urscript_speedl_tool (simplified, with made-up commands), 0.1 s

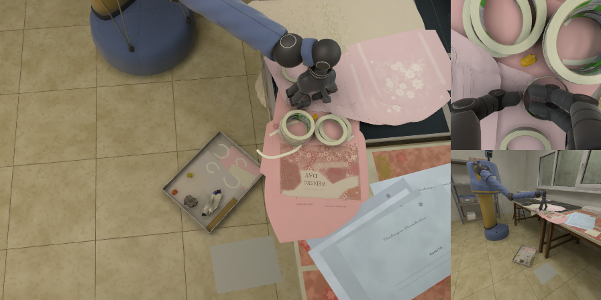R 290 1146 585, 5 100 1, -97 5 -24, 12, tips 0 -20 158, 15 13 160, -15 17 160. Camera 1894, 2 94 34, 100 -2 0

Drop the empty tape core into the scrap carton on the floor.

speedl(in_tool([0.000, -0.001, 0.000, 0.00, 0.00, 0.00]), a=5)
rq_move(236)
set_thumb([0.000, 0.000, 0.000])
set_index([0.000, -0.020, -0.001])
set_middle([0.000, 0.009, 0.001])
